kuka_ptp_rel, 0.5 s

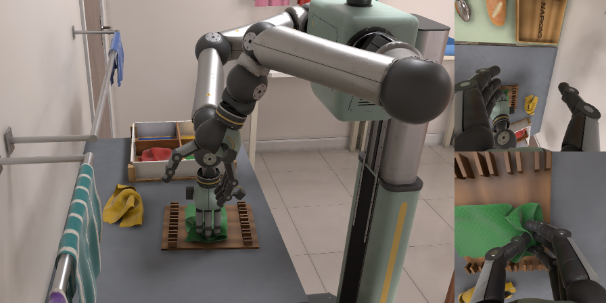R joints 82 -12 -113 74 -68 -2 92, 443 122 38, 0 -1 -100, 9 100 -1, 2, tips 0 -8 144, 23 1 145, 0 12 147, -23 -3 145. L joints 122 73 -110 130 -79 -7 -34, 496 343 308, 41 1 -91, 91 -1 41, 99, tips 0 59 146, 23 -57 147, 0 -58 147, -23 -58 147. Torso joints 802. Base. Camera 571 1188 800, -15 -89 -44, -99 15 3

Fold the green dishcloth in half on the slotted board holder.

R: PTP_REL {A1 5.36, A2 4.60, A3 3.41, A4 9.21, A5 -3.20, A6 1.53, A7 3.78}
R: GRIP(0.0)
L: PTP_REL {A1 -0.19, A2 0.05, A3 -0.12, A4 0.01, A5 0.19, A6 -0.24, A7 -0.07}
L: GRIP(99.9)
SET_torso({t1 1.6})
